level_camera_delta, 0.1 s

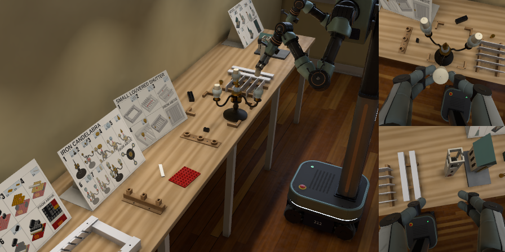R 611 1148 2918, -28 93 25, 55 -6 83, 62, tips 0 -40 146, 12 39 147, -12 39 147. L 373 1085 2289, -42 90 11, 29 2 96, 22, tips 0 19 145, 12 -19 146, -12 -21 146. Base. Camera 1424, 0 54 84, 100 0 0

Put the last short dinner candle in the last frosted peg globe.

R500500500500500500501t500500500i500500500 L501508496500497497485t500492498i500506498m500505499
